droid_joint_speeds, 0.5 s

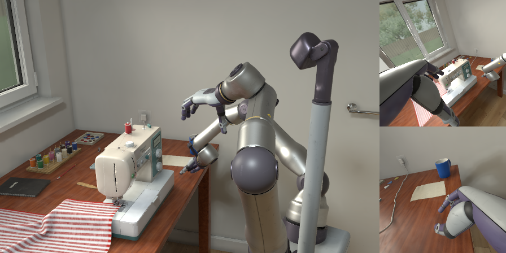R joints 9 49 87 68 -36 4, 670 -385 39, 71 17 -69, 10 -98 -14, 10, tips 16 28 137, 24 73 138, 5 36 99, -11 31 88. L joints -71 -17 117 -51 66 78, 290 79 507, 23 -29 -93, -96 6 -26, 106, tips 17 12 136, 28 -115 137, 5 -116 138, -18 -116 134. Camera -284 1107 928, 49 -80 -35, -85 -52 -1

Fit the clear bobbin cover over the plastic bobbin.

[0.03, 0.10, -0.10, -0.03, 0.02, 0.02, 0.90, 0.000, 0.000, 0.000, 0.000, 0.000, 0.000, 0.000, 0.000, 0.000, 0.000, 0.000, 0.000, 0.00, 0.00, 0.00, 0.00, 0.00, 0.00, 0.00, 0.000, 0.000, 0.000, 0.000, 0.000, 0.000, 0.000, 0.000, 0.000, 0.000, 0.000, 0.000]
